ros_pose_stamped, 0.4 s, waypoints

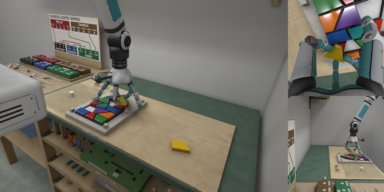R 532 32 77, 0 -1 -100, 92 39 0, 40, tips 0 -27 132, 94 -31 143, 17 22 133, -17 22 133, -94 -30 143. Base. Camera 20 -423 438, 75 49 -44, 57 -82 5
pose: {position: {x: 0.5322, y: 0.0324, z: 0.0775}, orientation: {x: 0.551, y: 0.834, z: -0.003, w: 0.004}}
gripper: {position: 0.0398}
thumb: {thumb_x: 0.0000, thumb_y: -0.0272, thumb_z: 0.1324}
index: {index_x: 0.0935, index_y: -0.0306, index_z: 0.1427}
middle: {middle_x: 0.0171, middle_y: 0.0223, middle_z: 0.1328}
ring: {ring_x: -0.0175, ring_y: 0.0225, ring_z: 0.1329}
little: {little_x: -0.0936, little_y: -0.0304, little_z: 0.1430}
base: {forward: 0.0000, left: 0.0000, turn_left: 0.000}

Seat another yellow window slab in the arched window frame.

pose: {position: {x: 0.5420, y: 0.0843, z: 0.0658}, orientation: {x: 0.309, y: 0.951, z: 0.000, w: 0.004}}
gripper: {position: 0.0250}
thumb: {thumb_x: 0.0000, thumb_y: -0.0243, thumb_z: 0.1305}
index: {index_x: 0.0940, index_y: -0.0306, index_z: 0.1427}
middle: {middle_x: 0.0137, middle_y: 0.0203, middle_z: 0.1311}
ring: {ring_x: -0.0130, ring_y: 0.0196, ring_z: 0.1303}
little: {little_x: -0.0938, little_y: -0.0303, little_z: 0.1427}
